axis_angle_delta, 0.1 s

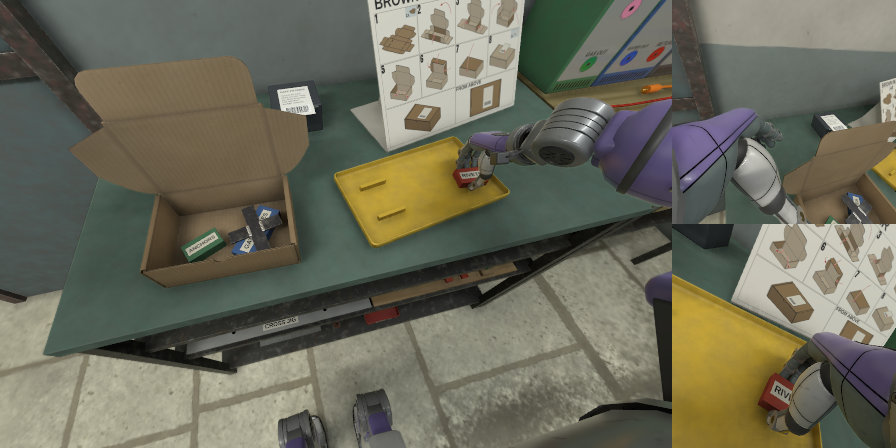R 469 -393 19, 1 0 -100, 99 -10 1, 40, tips 15 20 124, 21 75 125, 4 76 125, -12 76 121. L 481 304 292, -8 -61 -79, -100 8 4, 96, tips 15 12 123, 21 -106 124, 4 -106 125, -13 -107 122. Base. Head -14 58. Camera 154 -17 448, 52 -13 -84, -24 -97 0

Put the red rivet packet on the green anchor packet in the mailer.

right position: 0.0 0.0 0.0; gripper: 2.3; thumb: 0.1 0.9 -0.1; index: 0.0 -0.6 -0.1; middle: 0.0 -0.3 0.0; ring: 0.0 -0.5 0.0
left position: 0.0 0.0 0.0; thumb: 0.0 0.0 0.0; index: 0.0 0.0 0.0; middle: 0.0 0.0 0.0; ring: 0.0 0.0 0.0
base: 0.0 0.0 0.0
